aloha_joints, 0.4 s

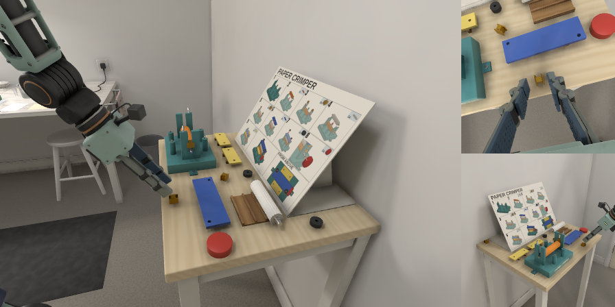R joints -6 40 20 128 -128 30 -36, 517 145 64, 55 -1 -84, -2 -100 0, 34. Torso joints 391. Base. Camera 536 -332 399, 25 84 -49, 96 -28 2
[-0.102, 0.691, 0.350, 2.240, -2.236, 0.516, -0.621, 0.25, 0.391, 0.000, 0.000, 0.000]

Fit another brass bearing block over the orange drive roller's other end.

[-0.100, 0.703, 0.351, 2.237, -2.244, 0.522, -0.616, 0.25, 0.391, 0.000, 0.000, 0.000]
